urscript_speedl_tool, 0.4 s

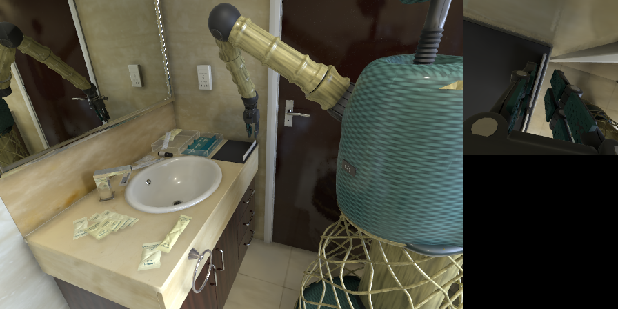R 102 536 1341, 9 97 23, 93 0 -36, 24. Base. Camera 634, -2 45 89, 100 4 0

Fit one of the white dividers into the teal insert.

speedl(in_tool([-0.027, -0.002, 0.103, 0.00, 0.00, 0.00]), a=5)
rq_move(200)
set_base([0.000, 0.000, 0.000])
